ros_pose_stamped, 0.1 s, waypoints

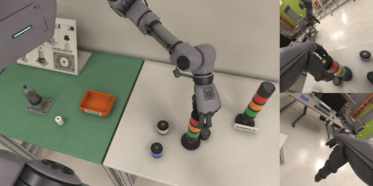R 638 78 238, 0 0 -100, 100 0 0, 96, tips 15 -12 123, 26 105 124, 5 106 125, -16 106 122, -40 102 103. L 331 367 220, -1 0 -100, -77 64 1, 62, tips 15 -8 125, 24 -86 126, 5 -84 125, -12 -42 60, -27 -38 55. Base. Camera 459 -37 902, -43 42 -80, 76 65 -7
right_pose: {position: {x: 0.6382, y: 0.0780, z: 0.2376}, orientation: {x: 0.707, y: 0.707, z: 0.000, w: 0.000}}
right_gripper: {position: 0.0960}
right_thumb: {thumb_x: 0.0150, thumb_y: -0.0120, thumb_z: 0.1231}
right_index: {index_x: 0.0259, index_y: 0.1054, index_z: 0.1244}
right_middle: {middle_x: 0.0050, middle_y: 0.1062, middle_z: 0.1253}
right_ring: {ring_x: -0.0161, ring_y: 0.1062, ring_z: 0.1217}
right_little: {little_x: -0.0397, little_y: 0.1020, little_z: 0.1032}
left_pose: {position: {x: 0.3313, y: 0.3673, z: 0.2197}, orientation: {x: 0.427, y: -0.904, z: -0.003, w: 0.002}}
left_gripper: {position: 0.0620}
left_thumb: {thumb_x: 0.0150, thumb_y: -0.0083, thumb_z: 0.1246}
left_index: {index_x: 0.0240, index_y: -0.0861, index_z: 0.1257}
left_middle: {middle_x: 0.0050, middle_y: -0.0845, middle_z: 0.1254}
left_ring: {ring_x: -0.0116, ring_y: -0.0417, ring_z: 0.0601}
left_little: {little_x: -0.0272, little_y: -0.0379, little_z: 0.0552}
base: {forward: 0.0000, left: 0.0000, turn_left: 0.000}

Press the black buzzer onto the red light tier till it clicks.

right_pose: {position: {x: 0.6381, y: 0.0781, z: 0.2376}, orientation: {x: 0.707, y: 0.707, z: 0.000, w: 0.000}}
left_pose: {position: {x: 0.3314, y: 0.3672, z: 0.2198}, orientation: {x: 0.429, y: -0.903, z: 0.003, w: 0.000}}
left_gripper: {position: 0.0723}
left_thumb: {thumb_x: 0.0150, thumb_y: -0.0031, thumb_z: 0.1246}
left_index: {index_x: 0.0245, index_y: -0.0893, index_z: 0.1257}
left_middle: {middle_x: 0.0050, middle_y: -0.0904, middle_z: 0.1254}
left_ring: {ring_x: -0.0116, ring_y: -0.0409, ring_z: 0.0644}
left_little: {little_x: -0.0272, little_y: -0.0378, little_z: 0.0592}
base: {forward: -0.0002, left: -0.0002, turn_left: 0.000}
